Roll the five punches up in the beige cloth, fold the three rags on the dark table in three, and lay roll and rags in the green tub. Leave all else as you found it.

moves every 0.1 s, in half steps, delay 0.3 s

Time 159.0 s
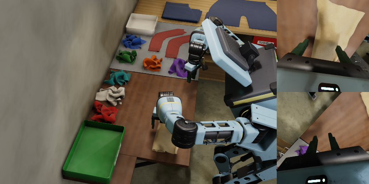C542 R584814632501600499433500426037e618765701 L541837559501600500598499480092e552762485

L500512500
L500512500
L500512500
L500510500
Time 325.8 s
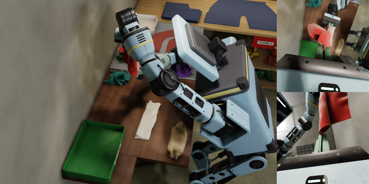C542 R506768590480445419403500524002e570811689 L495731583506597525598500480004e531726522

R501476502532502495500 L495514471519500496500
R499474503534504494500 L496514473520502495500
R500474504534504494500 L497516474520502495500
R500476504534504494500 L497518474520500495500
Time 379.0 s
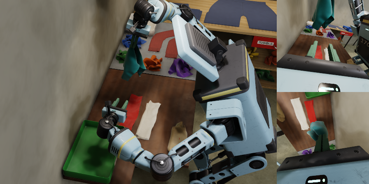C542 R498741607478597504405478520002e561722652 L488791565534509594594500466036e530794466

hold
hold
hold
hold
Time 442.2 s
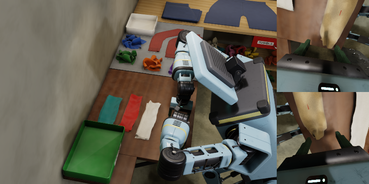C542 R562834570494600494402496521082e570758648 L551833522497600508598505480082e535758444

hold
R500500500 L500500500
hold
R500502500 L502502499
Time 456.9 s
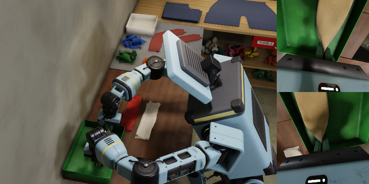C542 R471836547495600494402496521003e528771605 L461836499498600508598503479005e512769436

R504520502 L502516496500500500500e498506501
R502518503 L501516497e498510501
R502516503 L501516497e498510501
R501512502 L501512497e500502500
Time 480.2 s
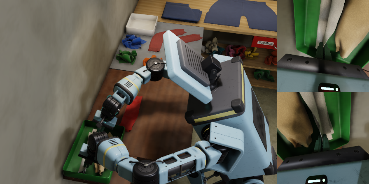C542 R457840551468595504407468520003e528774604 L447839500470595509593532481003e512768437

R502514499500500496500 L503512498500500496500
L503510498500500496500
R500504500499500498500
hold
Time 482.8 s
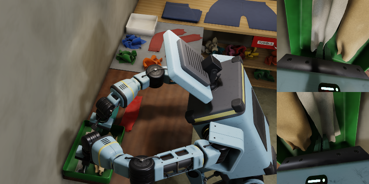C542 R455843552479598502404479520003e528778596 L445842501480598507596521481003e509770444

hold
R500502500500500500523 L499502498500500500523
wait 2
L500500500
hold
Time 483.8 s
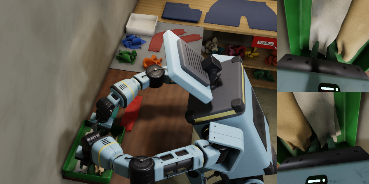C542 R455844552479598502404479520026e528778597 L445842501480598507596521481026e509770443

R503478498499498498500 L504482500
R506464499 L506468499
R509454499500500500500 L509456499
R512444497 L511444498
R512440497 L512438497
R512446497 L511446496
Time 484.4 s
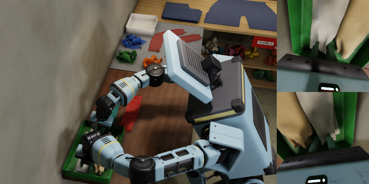C542 R456839552480598501404480520026e528776598 L445839501480598507596521481026e509768442

R511458498 L511460498
R506478499 L504478500
R500494500
hold
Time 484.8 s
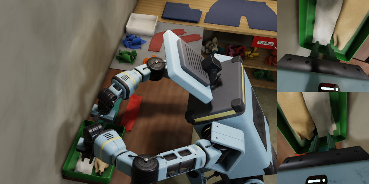C542 R458827551479598501404479520026e528769601 L448827500480598507596521481026e511763440

R500500500 L500500500
hold
hold
R512496516 L512496516499500498500
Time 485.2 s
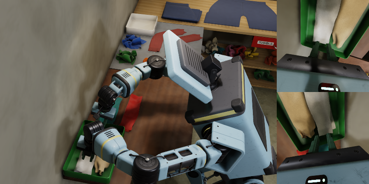C542 R459824551479598501404480520026e528767601 L448824500480598507596521481026e512762439

R527490535501500497503 L526490536501500497503e496484514
R540484557500500496500 L539484558501502497500
R549484568497500495500 L548484569498502497503
R554486573 L553486575498500497500
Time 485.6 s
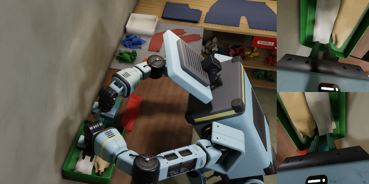C542 R460824552479598501404480520026e528767603 L449824501480598507596520481026e512762440

R554488573500502496500e529478590 L552488576500500496500
R554490573500502496500 L551490575500500496500
R553492575499500494504 L552492576500502496503
R554496577499500494500 L554498577500502496500
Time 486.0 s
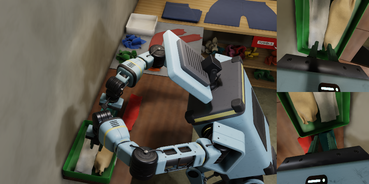C542 R470821566482598501404482520029e531763623 L459820515483598506596518480030e509758446

R552496576500500496500 L552498576500500496500
R554502577500500496500 L553502578500500496500e491486561
R554506577500502496500e552500569 L553504578500502496500e492492565
R553510575500502496500e553500564 L552508576e493498567
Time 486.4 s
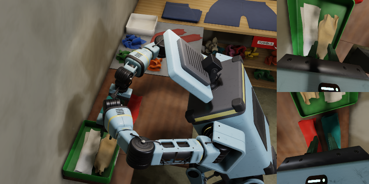C542 R481819582485599500403485521033e539761641 L470819531486599506597515479033e506755456

R551512572500500496504e557506562 L551512575500500496504
R551522572499500494500e557516557 L550522573500500496500
R551532572499500494504e560520555 L548530574500502496500
R548542567499502494500e555522547 L547542568500502496500
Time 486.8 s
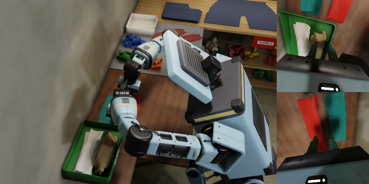C542 R493820598487599500403488522033e551761656 L482820548489599505597512478033e504754470

R543548561499502494500e550522538 L543550561500500496503
R533554545 L533556545500500496500
R524554530500500496500 L521554532500502496500
R515544517501500497503 L513544518
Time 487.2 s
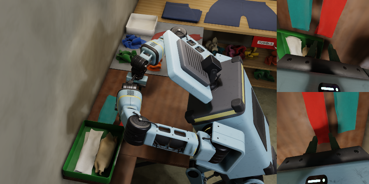C542 R504826613491600499403491522038e563765668 L492826563492600504597509478037e504756485

R508534509501500497500 L508534509499500498500
R502518503 L504518502
hold
R500500500
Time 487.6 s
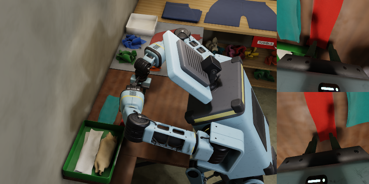C542 R510837621494600498403495523041e569770673 L498837571495600504597506477040e504763493

hold
hold
hold
hold
hold
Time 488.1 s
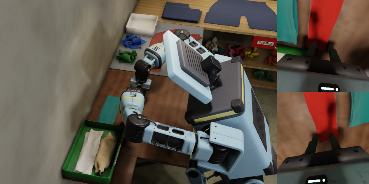C542 R510840621495600498403495523041e569771673 L498839571495600503597505477040e504765494

hold
R503510501 L500512500
R504522500 L500524500
R503530498 L500530500
R501526497 L498524501
R500516500 L500516500
hold
R500500500
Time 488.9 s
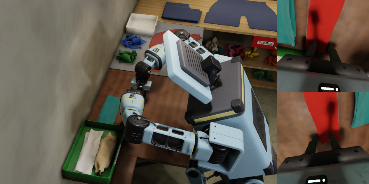C542 R510843621495600498403495523041e569773673 L498843571495600503597505477040e504767495

hold
hold
R500502500 L500502500
R500506500 L500506500
R500508500 L500508500
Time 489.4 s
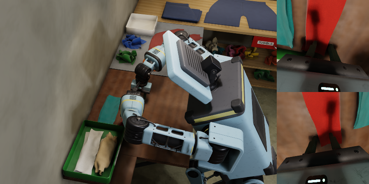C542 R511846621495600498403495523041e569774673 L498845571495600503597505477040e503768495

R500508500 L500508500
R500508500
hold
hold
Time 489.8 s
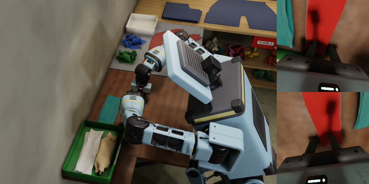C542 R511846621494600499403495523041e569774673 L498846571495600503597505477040e503769495

R500508500500502500494 L500506500500500500495
hold
R498506501499500503491 L498506501501500502495
hold
R500508500500500500494 L500506500501500502494
R500508500500500500500 L500506500501500502500
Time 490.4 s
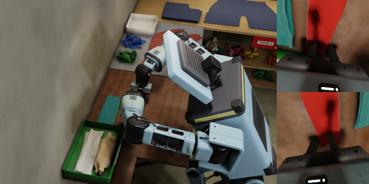C542 R511846621494600499403494523031e569774673 L498846571495600503597506477030e503769495

R500506500499500503494 L500508500501500502495
R500506500499500503500 L500508500499500503500
R501508502501500502495 L497506499500500504494
R501508502502500503500 L497506499500500504500
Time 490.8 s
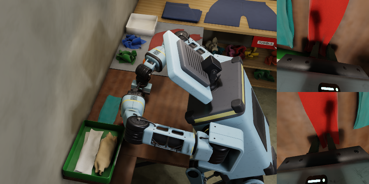C542 R510846621492600499403492523020e569774673 L498846571493600504597507477020e503768495

R501508502500500504494 L497506499501500506494
R501508502501500506500 L497508499501500506500
R503508501501500506497 L497508499501500506495
R501508502500500504500 L497508499501500506500
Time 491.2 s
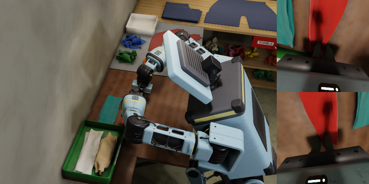C542 R510846621489599500403489523010e570774673 L499846571490599504597511477012e504767495

L496506500500500504495
L496506500501500502495
hold
R501508502
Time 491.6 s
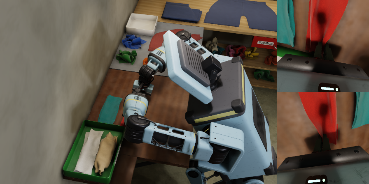C542 R510846621484599501404484522004e572775674 L499846571486599506596515477008e504766495

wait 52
R499498503500500500500 L494494501
R497486502501500502500 L491484501500498504500
R494472501 L493470500
R494460501501498502500 L494460501502498503500
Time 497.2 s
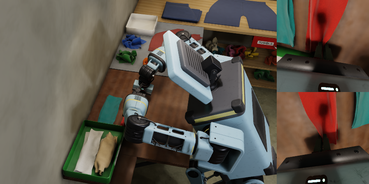C542 R510846621484599501404484522004e572774674 L499846571486599506596515477008e504766494

R492456502502498503500 L494456501
R489456502 L492456502501498502500
R488456503499500503500e498478497 L491458501499498503500
R488458503499498503500 L489458502
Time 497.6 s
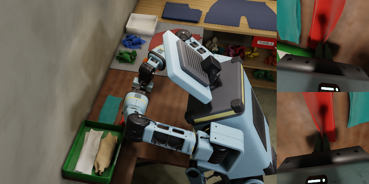C542 R509841621483598501404483522004e572773674 L497840571483598506596518479007e504763494

R489462502502498503500 L491464501501498502500
R491470501 L491470501
R491476501 L494476501501500502500
R494486501 L496484500
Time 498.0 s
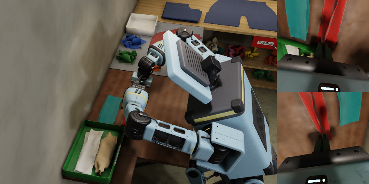C542 R507832622480598501404481521004e573768674 L495831572482598506596519480007e505758493

R498492501 L498492501
hold
L500500500
hold
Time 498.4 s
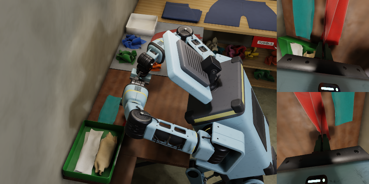C542 R505826622480598502404480520004e572766674 L494825572480598507596521480007e505756492

hold
hold
hold
hold
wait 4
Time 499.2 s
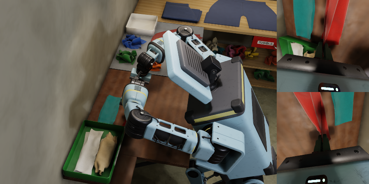C542 R505826622480598502404480520004e572766674 L494825572480598507596521480007e505756492

R495500503499500503500 L493502504498500497500
R491500508 L487504510498500492500
R486500515 L481508516497500488500
R483498519 L478512518497500483500
R482500520 L477514520497500483500
R482504517 L481514518496500486500
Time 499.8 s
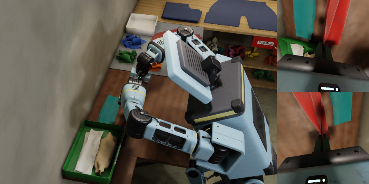C542 R504826623479598502404479520004e573767674 L492825573484599506597517480007e505757493

R488508512 L486510513497500490500
R495510507 L495508507
R505514504 L502506503
R513518502 L510508501502500503500
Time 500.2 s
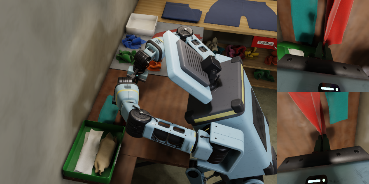C542 R500826627479598501404479520004e572767674 L488828577496600503598505480007e505762499

R521520500 L519512501502500508500
R529522497 L527516498503500512500e500484493
R535528496 L533520497504500514500
R537532497 L536524498504500514500
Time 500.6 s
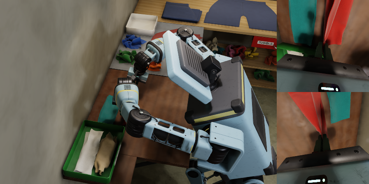C542 R502830628479598502404479520004e574769675 L489830578494600504598507480007e505763500

R536534495 L537530497503500512500
R532534495 L536528495503500512500
R529534495e512508505 L536528495503500512500
R527532496 L532526495502500511500
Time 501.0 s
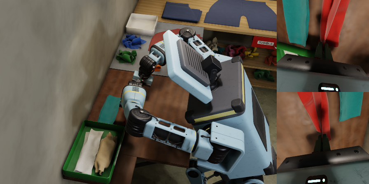C542 R510837627478598502405479521004e578772677 L497836577484598506597517480007e505761499

R519524496 L523520496501500506500
R512520497 L516514495500500504500
R503510498 L508508498
hold
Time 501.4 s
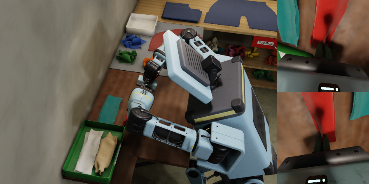C542 R515843626479598502404479520004e580773678 L503841576477597508595524481007e506761500

hold
hold
hold
L498498501500500496507
L496498500497500488519
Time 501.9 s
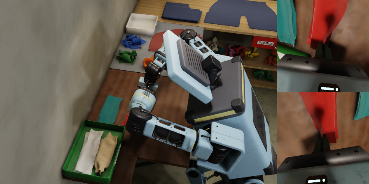C542 R516844626479598502404479520004e581774678 L504842576475597508595526481007e506761500

L493498500496500481500
L491500501497500479504
L491502501496500477500
L492504502494500478500
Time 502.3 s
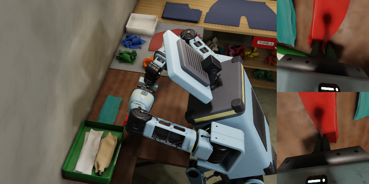C542 R516844626479598502404479520004e581774678 L504842576483598506596518480026e505763499

L494508501495500484500
L497508502498500489500
hold
L500502500
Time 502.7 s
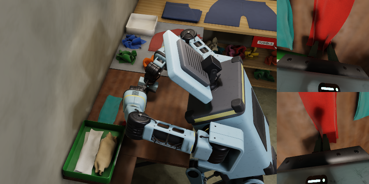C542 R516844626479598502404479520004e581774678 L502842576497600503598504480030e505766499

L500500500500500500500
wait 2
L499508498
L499514498
L500512500
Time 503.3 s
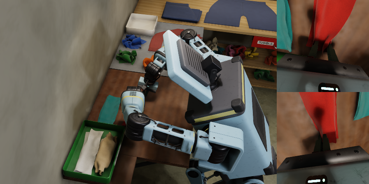C542 R516844626479598502404479520004e581774678 L502843576501600503598500480030e505768500

hold
hold
hold
hold
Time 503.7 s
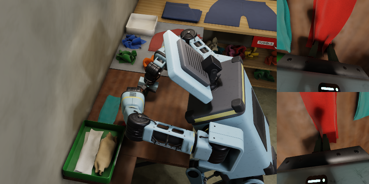C542 R516844626478598502404479520004e581774678 L502844576501600503598500480030e505769500

hold
L500502500
L500504500
hold
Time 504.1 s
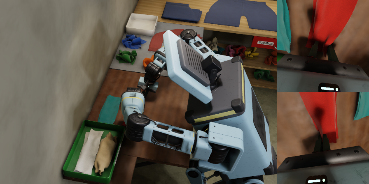C542 R516844626479598502404479520004e581774678 L502845576500600503598500480030e505769500

L500504500
L500504500
L500506500
hold
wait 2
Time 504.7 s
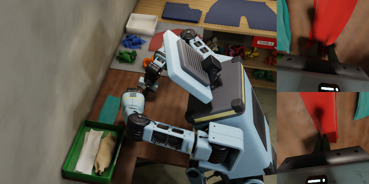C542 R516844626478598502404479520004e581774678 L502845576500600503598500480030e505770500

L500506500500500500500
L500506500499500503495
L502504499
L503506498500500500494
L503506498
L504506500500500500495
L504506500
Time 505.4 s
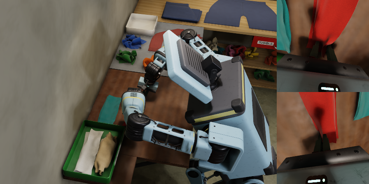C542 R516844626479598502404479520004e581774678 L502845576499600503598502480020e505769500

L506506499500500500495
hold
L503506498501500502495
L503506498
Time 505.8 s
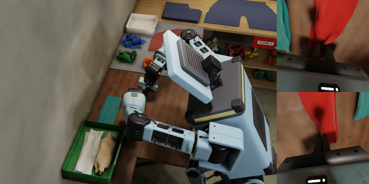C542 R516844626479598502404479520004e581774678 L502845576498600503598503480012e505769500

L506506499501500502495
L506506499501500502495
hold
L502508499500500500500
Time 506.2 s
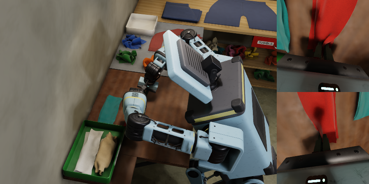C542 R516844626479598502404479520004e581774678 L503845576497600503598504480007e505769500

hold
L502506499
hold
hold
hold
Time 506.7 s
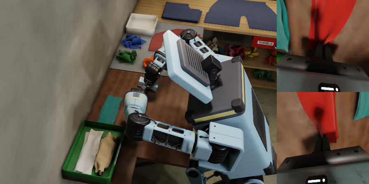C542 R516844626479598502404479520004e581774678 L503845576495600504598505480006e505768500

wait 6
L500500500499500498510
L500492500498500497530
L502486499500500496500
L503482498500500496529
L508484498500500496500
L509490499500500496524
L508496498499500498500
